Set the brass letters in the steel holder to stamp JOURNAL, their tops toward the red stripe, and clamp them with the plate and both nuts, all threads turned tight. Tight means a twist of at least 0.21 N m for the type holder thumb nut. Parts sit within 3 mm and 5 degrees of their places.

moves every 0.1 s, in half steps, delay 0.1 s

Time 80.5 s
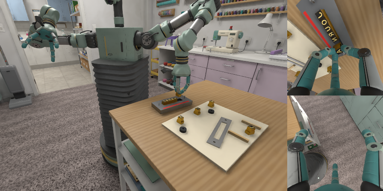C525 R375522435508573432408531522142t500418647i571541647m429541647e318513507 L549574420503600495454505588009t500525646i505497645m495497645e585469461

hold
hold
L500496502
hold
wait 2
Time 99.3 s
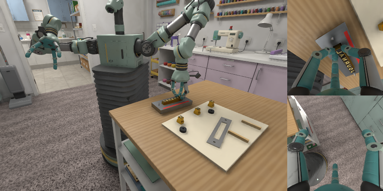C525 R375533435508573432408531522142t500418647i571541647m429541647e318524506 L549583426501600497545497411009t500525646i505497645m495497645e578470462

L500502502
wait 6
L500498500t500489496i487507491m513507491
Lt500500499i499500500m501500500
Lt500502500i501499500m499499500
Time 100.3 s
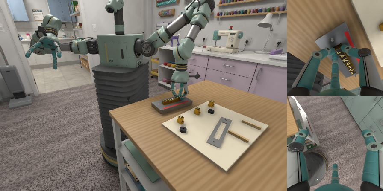C525 R375533435508573432408531522142t500418647i571541647m429541647e318524506 L549584426501600496546496411009t500526646i505497645m495497646e578470462

L502494500t500501500
L502478500t500501500i501500499m499500499
L502456498500504500500t500502500i502500499m498500499
L507432486500518500500t500512500i517491500m483491500
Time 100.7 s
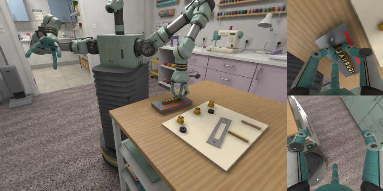C525 R375533435508573432408531522142t500418647i571541647m429541647e318524506 L550583426501600497546497411014t500528646i508495646m493495646e578469462

L516422470500538500500t500520500i527485500m473485500e496482546
L527440447502568498500t500520501i527484501m473484501e532530526
L535470425503594497500t500511500e545556490
L542492413503610497500t500502500i508495500
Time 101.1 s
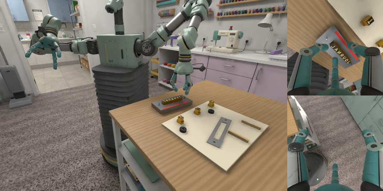C525 R375533435508573432408531522142t500418647i571541647m429541647e318524506 L552571420501600496525496403059t500546646i529483646m471484646e577467470

L545500408503614497500t500496500
L545498408502614498500t500494500
L544498410502614498500
L544496410500614498500
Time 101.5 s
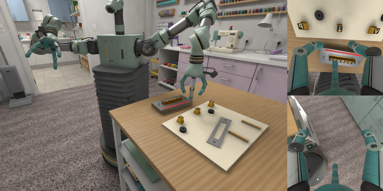C525 R375533435508573432408531522142t500418647i571541647m429541647e318524506 L560570403500600499455499410072t500546647i537479646m463479647e582476462

L544498410500614498500
L544498412500612498500
L543498415500610498500
L541496417500608500500
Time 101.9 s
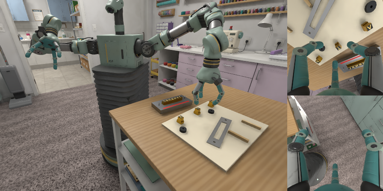C525 R375533435508573432408531522142t500418647i571541647m429541647e318524506 L569570386500600499407500463070t500544646i537479646m463478647e582484451

L539498418500606500500
L538504420500604500500
L538512420500602498500
L531524436498582498500
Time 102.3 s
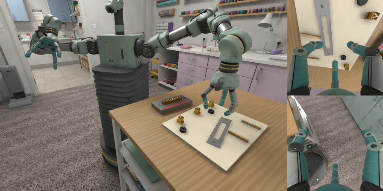C525 R375533435508573432408531522142t500418647i571541647m429541647e318524506 L576570370499600500405499530070t500544646i537479646m463478647e578490438

L518538461498552500500
L509540486498524500500
L503528497
L500512502
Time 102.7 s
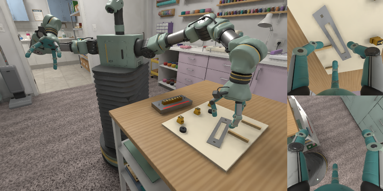C525 R375533435508573432408531522142t500418647i571541647m429541647e318524506 L581577361499600501423499564070t500544646i537479646m463478647e574497428

hold
hold
hold
hold
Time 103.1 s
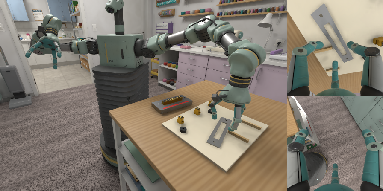C525 R375533435508573432408531522142t500418647i571541647m429541647e318524506 L581579361500600500424500565070t500544646i537479646m463478647e574498428

hold
hold
L497496505
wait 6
L498478502
L498460502500494500500
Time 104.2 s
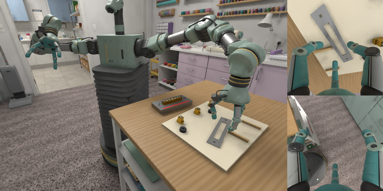C525 R375533435508573432408531522142t500418647i571541647m429541647e318524506 L581579361500600500424500565070t500544646i537479646m463478647e574498428

L497446503500466500500
L495450503500436500500
L493464504500410500500
L491482504500398500500
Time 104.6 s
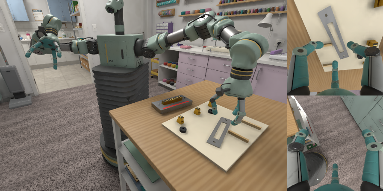C525 R375533435508573432408531522142t500418647i571541647m429541647e318524506 L580572361500600500413500549070t500544646i537479646m463478647e573494429

L491494504502392500500
L491498504500390500500
L491498504500390500500
L491496504500390498500
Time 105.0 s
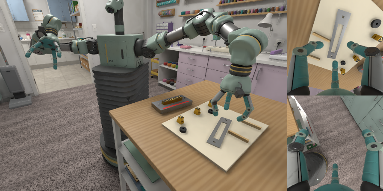C525 R375533435508573432408531522142t500418647i571541647m429541647e318524506 L579570361500600500401500483070t500544646i537479646m463478647e572491429

L491496504500390500500
L490496502500390500500
L491496504500390500500
L491496504500390500500
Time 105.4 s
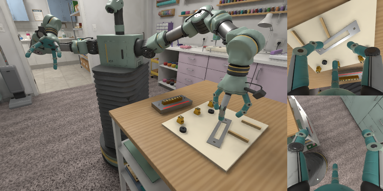C525 R375533435508573432408531522142t500418647i571541647m429541647e318524506 L577570362500600500436500423070t500544646i537479646m463478647e570489429

L491496504500390500500
L492496502500390498500e486492493
L493496504500392498500
L491500504500392500500
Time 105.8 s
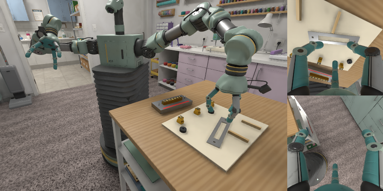C525 R375533435508573432408531522142t500418647i571541647m429541647e318524506 L576570362500600500502500400070t500544646i537479646m463478647e567486428

L491506504500394500500
L493518504500402500500
L495532503500430500500
L497542503500462500500
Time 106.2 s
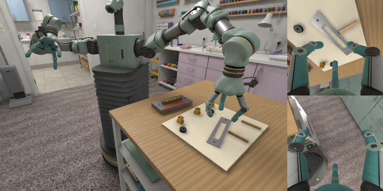C525 R375533435508573432408531522142t500418647i571541647m429541647e318524506 L574571362500600500565500424070t500544646i537479646m463478647e565485426

L498536502
L498522502
hold
hold
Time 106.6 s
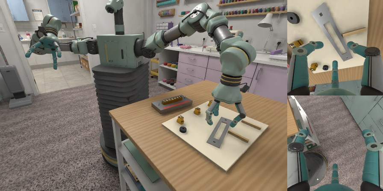C525 R375533435508573432408531522142t500418647i571541647m429541647e318524506 L574578362500600501577500436070t500544646i537479646m463478647e565488424

hold
hold
L500498502
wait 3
L498512502500498500500
L498528502
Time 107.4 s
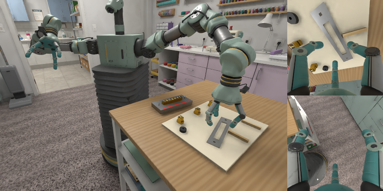C525 R375533435508573432408531522142t500418647i571541647m429541647e318524506 L574579362500600501576500435070t500544646i537479646m463478647e565488424

L498542502
L500542502498500500500
L500534502
L500520502
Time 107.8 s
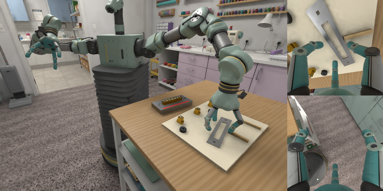C525 R375533435508573432408531522142t500418647i571541647m429541647e318524506 L574586362500600501577501436070t500544646i537479646m463478647e565492423

L498506502
hold
hold
Lt500492500i493504500m507504500
